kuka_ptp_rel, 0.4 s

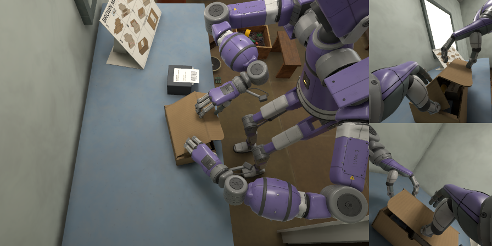R joints 105 18 -93 128 16 -98 93, 458 70 169, 40 8 -91, 89 19 41, 60, tips 15 9 124, 21 84 125, 4 84 125, -13 85 122. L joints 72 65 -59 94 142 -41 -57, 512 176 122, 1 -62 -79, -62 61 -49, 59, tips 15 -9 124, 21 -83 126, 4 -84 125, -12 -85 122. Torso joints 425. Base. Camera 660 484 948, -12 -44 -89, -98 19 4

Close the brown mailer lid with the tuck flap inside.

R: PTP_REL {A1 -2.33, A2 0.02, A3 -5.19, A4 -0.20, A5 -10.93, A6 -0.15, A7 2.65}
R: GRIP(59.8)
R: SET_thumb({thumb_x -0.1, thumb_y 1.1, thumb_z 0.1})
L: PTP_REL {A1 4.60, A2 -3.97, A3 -0.16, A4 -6.67, A5 -3.20, A6 -4.64, A7 1.02}
L: GRIP(58.0)
L: SET_index({index_x 0.2, index_y -1.7, index_z 0.0})
